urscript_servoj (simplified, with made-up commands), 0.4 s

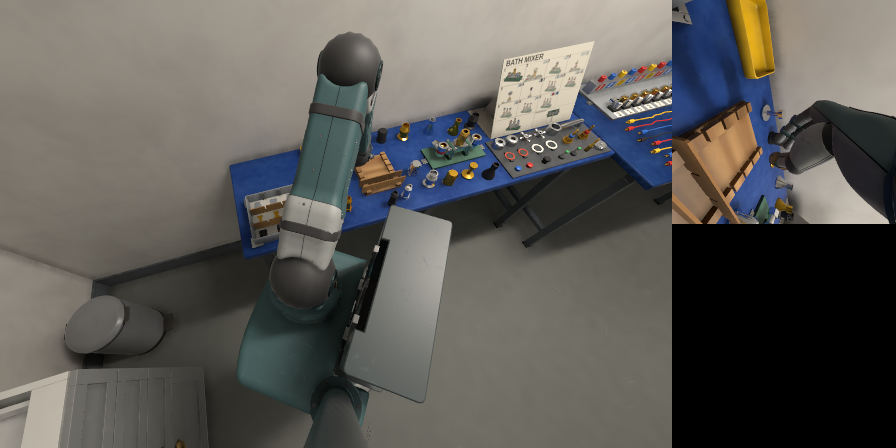R joints 88 48 115 -36 -55, 66 -585 111, -48 -45 -75, 69 -72 0, 17, tips 15 34 124, 21 65 126, 3 65 125. Torso joints 703. Base. Head -71 62. Camera -39 112 856, 15 -44 -88, -95 -33 0
servoj([1.5273, 0.8389, 2.0052, -0.6293, -0.9655])
rq_move(211)
set_thumb([0.015, 0.034, 0.124])
set_index([0.021, 0.065, 0.126])
set_middle([0.003, 0.065, 0.125])
set_torso([0.703])
set_base([0.000, 0.000, 0.0000])
set_head([-1.2389, 1.0833])

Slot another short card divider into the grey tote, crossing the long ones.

servoj([1.6408, 0.8802, 2.0737, -0.7464, -0.9787])
set_base([0.000, 0.000, 0.0001])
set_head([-1.2370, 1.0829])
